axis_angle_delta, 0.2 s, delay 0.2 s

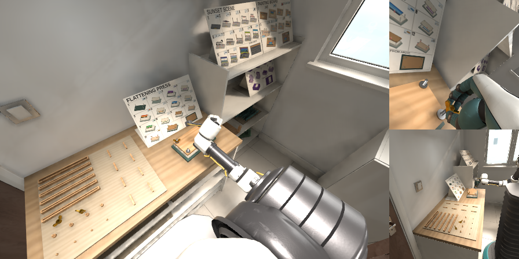R 439 -499 107, 16 -22 -96, 55 -79 27, 6, tips 15 34 123, 24 56 125, 6 55 125, -10 43 55, -22 42 51. Base. Head -40 46. Camera 54 -62 707, 53 -44 -73, -64 -77 0

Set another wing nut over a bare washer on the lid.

position: 0.0 0.3 0.2; rotation: -0.99 0.11 -0.13 0.2; gripper: 0.0; thumb: 0.0 1.8 -0.7; index: -0.2 -0.9 -0.3; middle: 0.0 -0.8 -0.4; ring: 0.0 0.0 0.0; little: 0.1 -0.1 0.1
base: 0.0 -1.1 -0.7
